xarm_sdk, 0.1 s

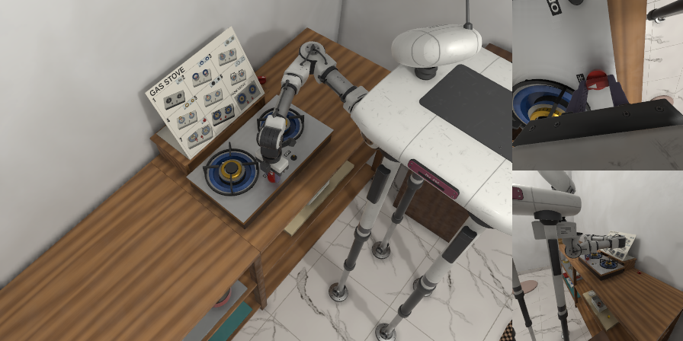R 458 281 910, -1 0 -100, -100 -9 1, 37. Base. Camera -152 835 2263, 42 -33 -85, -69 -72 -6
arm.set_servo_cartesian([457.6, 280.6, 910.5, 179.5, 0.3, -84.9])
arm.set_gripper_position(288)
base.move(0.0, 0.0, 0.0)

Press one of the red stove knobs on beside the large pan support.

arm.set_servo_cartesian([457.6, 280.6, 905.5, 179.6, 0.3, -84.9])
arm.set_gripper_position(0)
base.move(-0.2, 0.1, 0.0)
